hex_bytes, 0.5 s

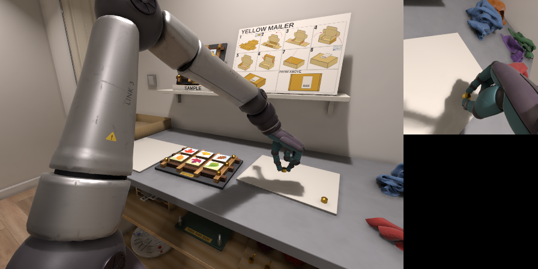R 258 267 509, 0 100 0, 99 0 -17, 3, tips 15 33 124, 16 58 125, 7 44 67, -10 40 59, -21 39 53. Base. Camera 1153, 0 30 96, 100 1 0

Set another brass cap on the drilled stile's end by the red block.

AD03197C27F47FE671FFF8008008008008008008028037CA7F58157E57FB80E7F0800800800
